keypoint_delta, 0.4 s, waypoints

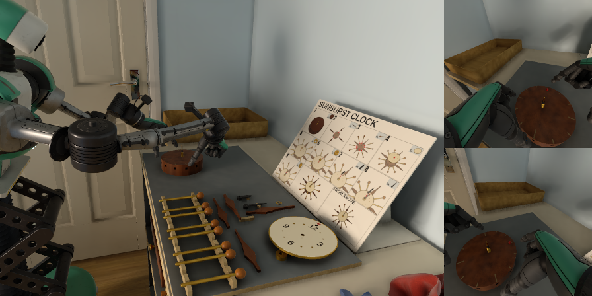R -60 390 971, -45 87 22, 46 1 89, 74, tips 15 -13 123, 15 107 123, 6 44 74, -10 40 65, -21 39 58. L -182 387 1036, 44 87 -22, -45 1 -89, 66, tips 8 9 123, 12 -101 125, 6 -44 66, -10 -42 59, -22 -40 53. Base. Camera 457, 1 34 94, 100 -3 0

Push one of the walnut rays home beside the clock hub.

R500490501503501503499502494t500501500i500499501m500500500r500500500l500500502 L499491500498499495503499505t506503500i502496499m500500507r500503505l501501505 B500501500
